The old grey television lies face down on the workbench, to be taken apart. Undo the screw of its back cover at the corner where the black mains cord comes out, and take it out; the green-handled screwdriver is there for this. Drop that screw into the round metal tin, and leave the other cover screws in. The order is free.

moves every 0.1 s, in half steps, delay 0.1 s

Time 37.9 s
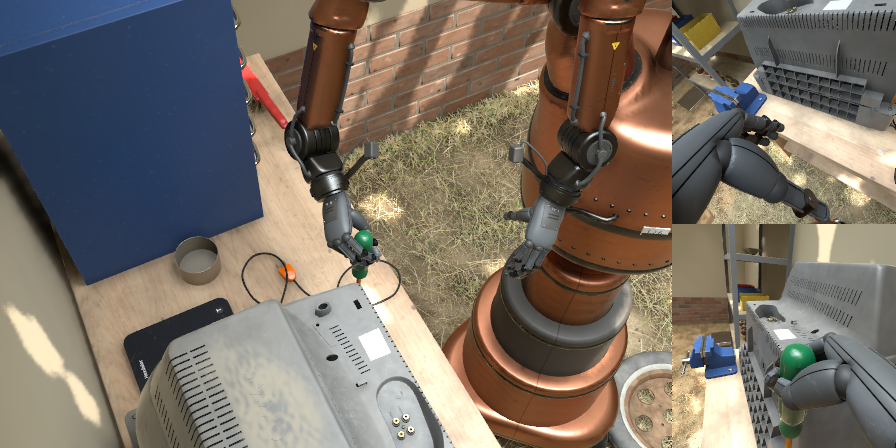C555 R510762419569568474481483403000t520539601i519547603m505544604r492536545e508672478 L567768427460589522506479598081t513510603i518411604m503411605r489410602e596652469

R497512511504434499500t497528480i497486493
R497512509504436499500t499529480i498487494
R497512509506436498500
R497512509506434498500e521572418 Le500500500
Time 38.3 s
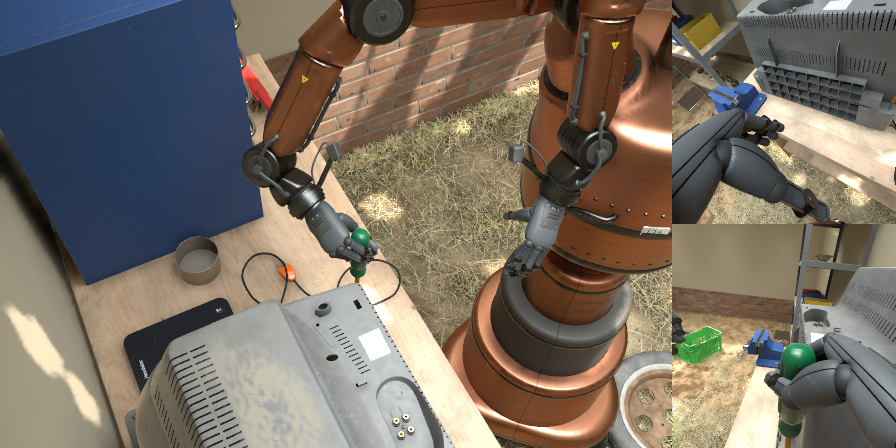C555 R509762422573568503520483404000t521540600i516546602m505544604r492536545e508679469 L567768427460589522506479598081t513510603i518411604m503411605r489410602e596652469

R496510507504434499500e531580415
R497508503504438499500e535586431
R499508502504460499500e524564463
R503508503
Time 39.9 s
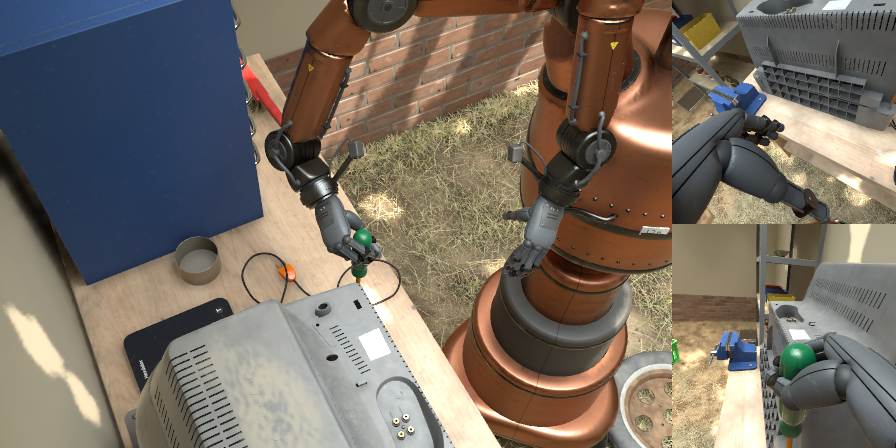C555 R510762419569567473479483404000t522540600i522546603m505542604r492537546e510669471 L566768427461589522506479598081t513510603i518411604m503411605r489410602e596651469

R502502491499582498500e498488555
R501502489499578498500m498487491e499500523
R500502485498576499500e498508499
R498502486498578499500e497520476
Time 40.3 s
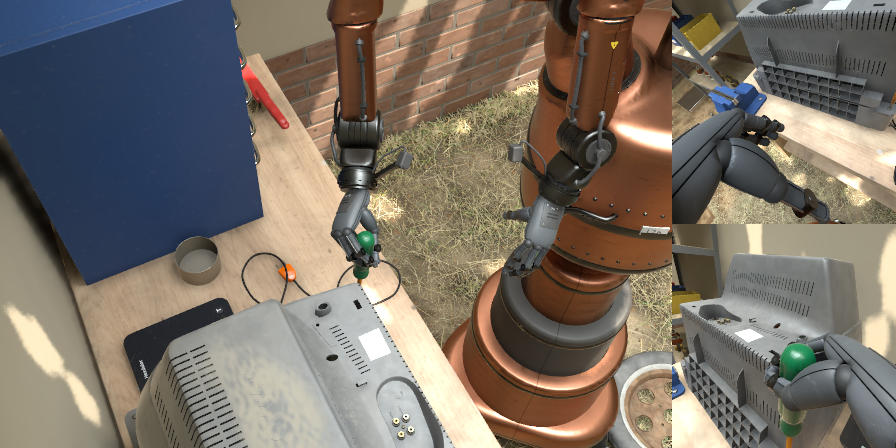C555 R509762416540567438426484435000t521539600i524546603m506542604r492537546e509664483 L566768427461589522506479598081t513510603i518411604m503411605r489410602e596651469

R494502487498582499500
R490502488498588499500
R488504489498594499500t497529480i493486492m498486490
R484504490498602501500
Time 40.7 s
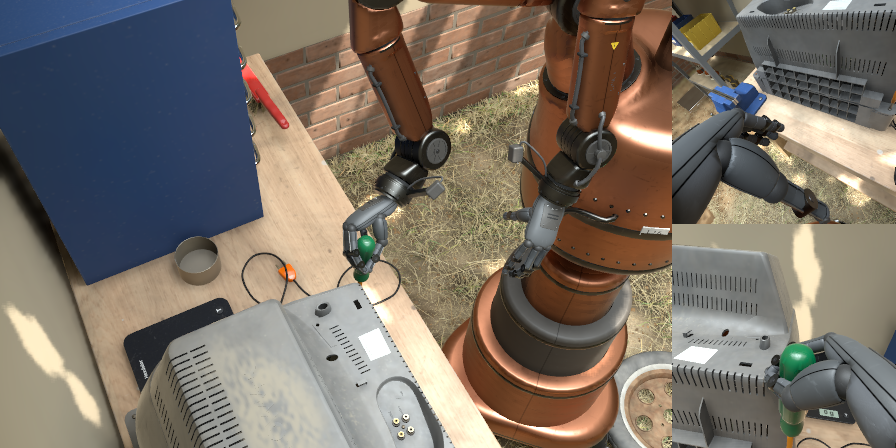C555 R507762413498567426402485489000t521539600i524545603m505542604r492537546e509669475 L567768427460589522506479598081t513510603i518411604m503411605r489410602e596652469

R483504493498610501500
R484504496498612499500i499487494
R486506502499614498500e528558418
R490510503500590500500e533528421
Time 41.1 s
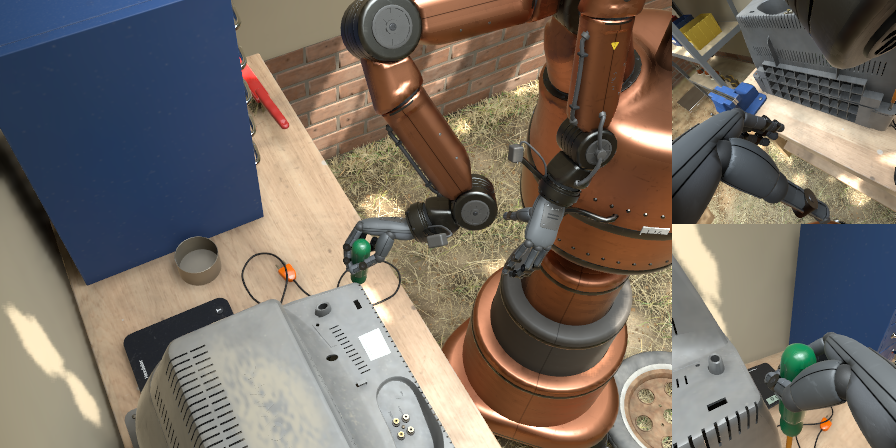C555 R501762412446568449422484561000t520540600i515545602m506542604r492537547e511683460 L567768427460589522506479598081t513510603i518411604m503411605r489410602e596652469

R498520499498546501500t498528481m498484488e524514449
R499524498496492501500e513488475
R504522499498442501500t499528481m498483487e502464499
R506522500499414498500e494458521
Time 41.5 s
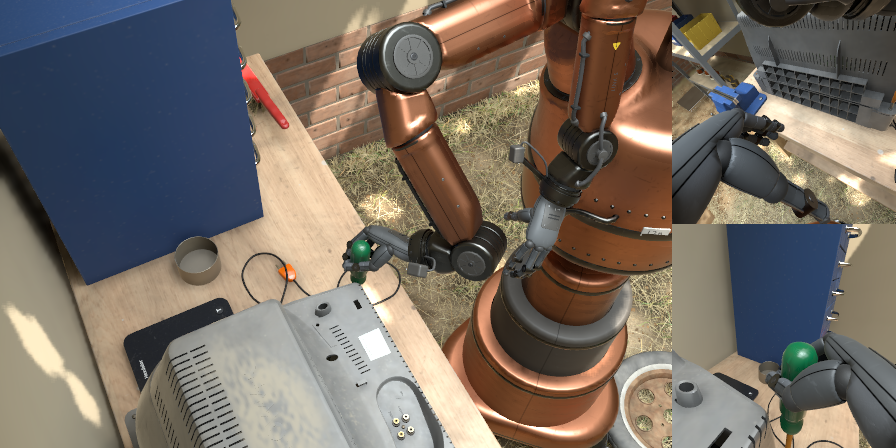C555 R501762413434567465442484580000t520540600i515545602m505543605r492537548e516680449 L567768427460589522506479598081t513510603i518411604m503411605r489410602e596651469

R508522500499404498500
R509520502499402498500
R513520502499402496500
R514518504497402497500
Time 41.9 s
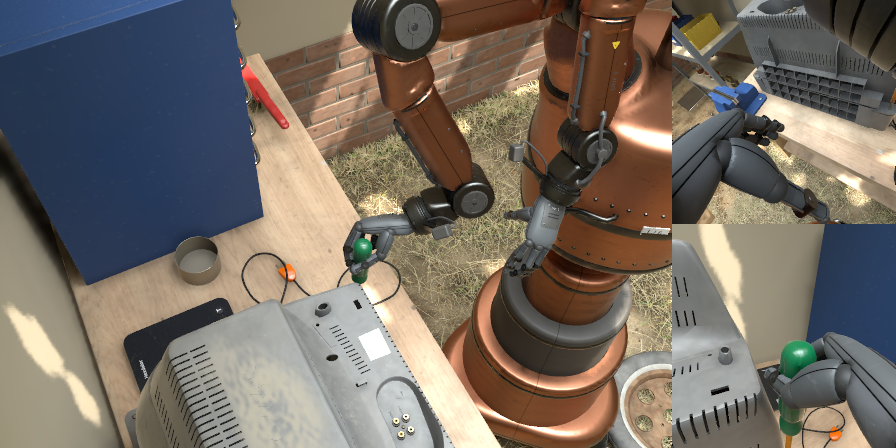C555 R503762412466568435407482531000t524543599i515544602m505543604r492536545e514672455 L567768427460589522506479598081t513510603i518411604m503411605r489410602e596652469

R514516504496404495500
R512516507498406494500
R509516510499406496500e491498532
R508516512498406494500e499510490
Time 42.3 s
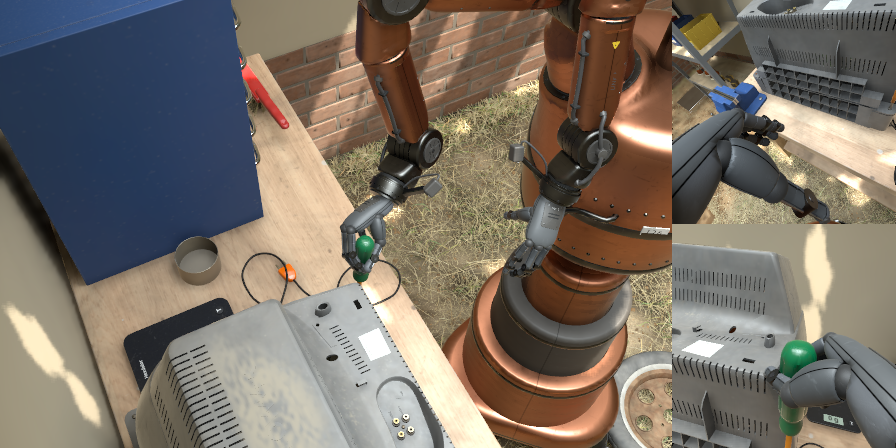C555 R508763414520568430411482457000t525543598i515544601m505542603r492536544e512663468 L567768427460589522506479598081t513510603i518411604m503411605r489410602e596651469

R508516514500404494500e502524466
R507516515502402493500
R503516516503398495500
R501516518505396494500
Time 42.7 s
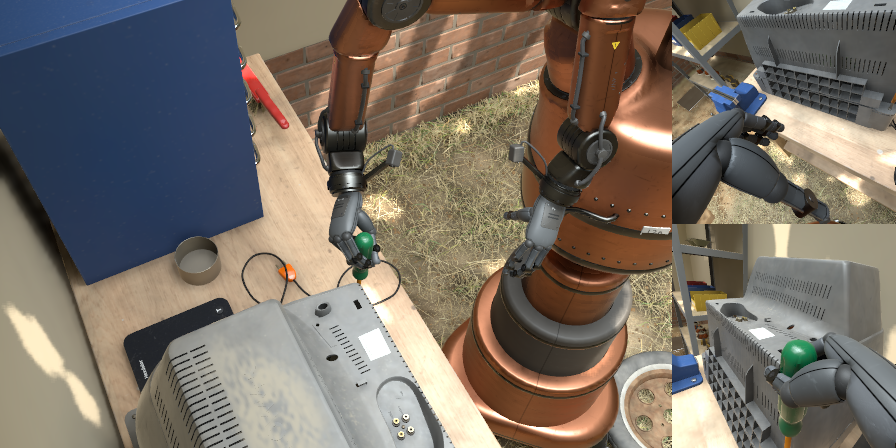C555 R509763417556568453451482415000t525543598i515544601m505542603r492536544e513665463 L567768427460589522506479598081t513510603i518411604m503411605r489410602e596652469

R498516520505394494500
R495516518505394496500
R496516514508404498500
R495516510508414498500
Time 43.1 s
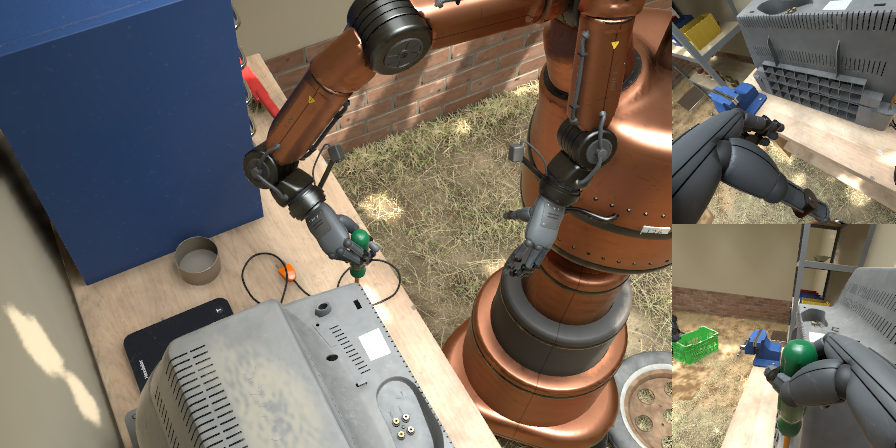C555 R508763422572569510530482406000t526543598i515544601m505542603r492536544e514685453 L567768427460589522506479598081t513510603i518411604m503411605r489410602e596652469

R495516510508426498500
R499516511508454498500
hold
hold
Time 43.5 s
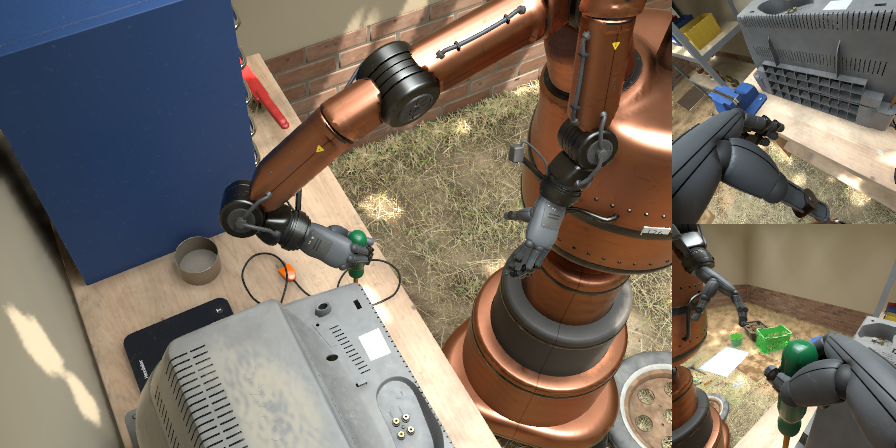C555 R506763423562569538564483426000t526544598i515544601m505542603r492536544e517698449 L567768427460589522506479598081t513510603i518411604m503411605r489410602e596652469

hold
R502506508
R502500506506500500500
R505498503506528498500
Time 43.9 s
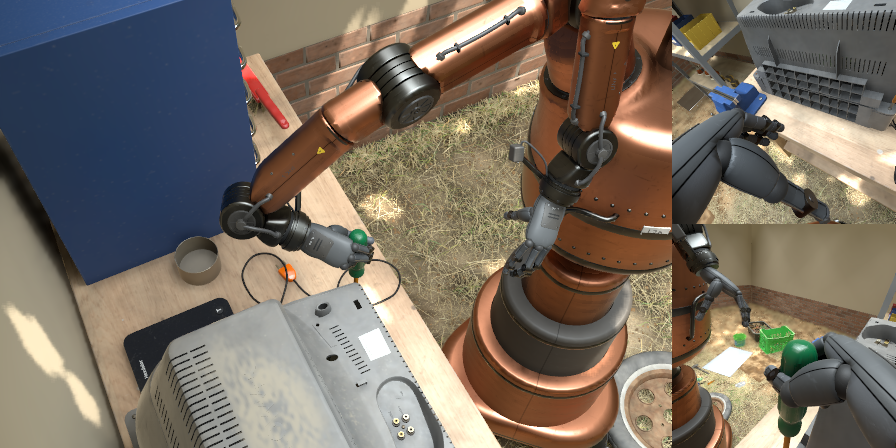C555 R507763424562568538564483425000t525543598i515544601m505542603r492536544e517696449 L567768427460589522506479598081t513510603i518411604m503411605r489410602e596652469

R508498500506560498500
R511500501504578499500
R511500497502592499500
R510500493501604498500
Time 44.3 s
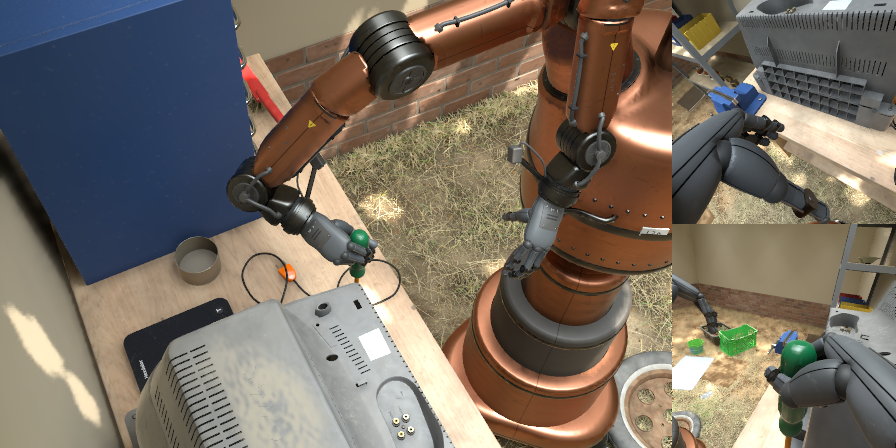C555 R509762422573568506524483404000t525543598i515544601m505542603r492536545e513677455 L566768427461589522506479598081t513510603i518411604m503411605r489410602e596651469

R509500489501610498500
R507500488501608498500
R505500488501600496500
R502498487501592496500
